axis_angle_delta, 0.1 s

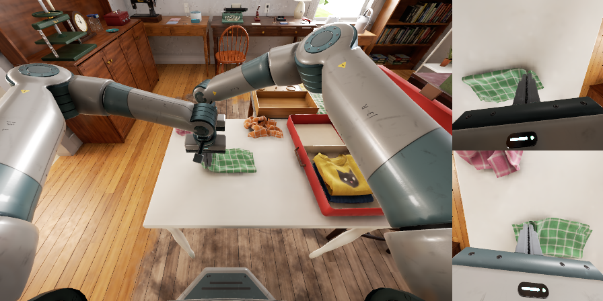R 632 76 41, -4 4 -100, 0 -100 -4, 2. L 548 73 51, 20 4 -98, 0 100 4, 2. Base. Head 0 48. Camera 135 1 587, 67 0 -75, 0 -100 0

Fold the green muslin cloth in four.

right position: 0.5 -1.8 3.0; rotation: 0.76 0.66 0.00 3.9; gripper: 0.0
left position: 0.1 -1.7 2.3; rotation: 0.74 0.66 0.11 4.6; gripper: 0.0
base: 0.0 0.0 0.0
